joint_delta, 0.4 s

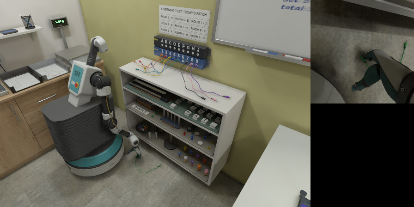R joints 15 11 52 21 -36 20, 220 -311 51, -47 36 -81, 69 -43 -59, 96, tips 15 -12 123, 21 106 124, 4 107 125, -13 106 122, -28 104 102. Torso joints 13. Base. Camera -511 -1341 1549, 59 56 -58, 68 -74 -3

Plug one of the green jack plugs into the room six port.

R474494520497503408500t500500500i500500500m500500500r500500500l500500500 B500500500
